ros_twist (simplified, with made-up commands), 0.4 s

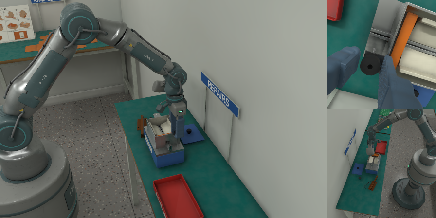R 592 114 154, 0 0 -100, -20 98 0, 31. Base. Camera 438 -901 898, 9 84 -53, 99 -13 -3

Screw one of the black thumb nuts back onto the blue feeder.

twist: {linear: {x: -0.022, y: -0.019, z: 0.000}, angular: {x: 0.01, y: -0.01, z: 2.10}}
gripper: {position: 0.031}
cmd_vel: {linear: {x: 0.000, y: 0.000}, angular: {z: 0.000}}
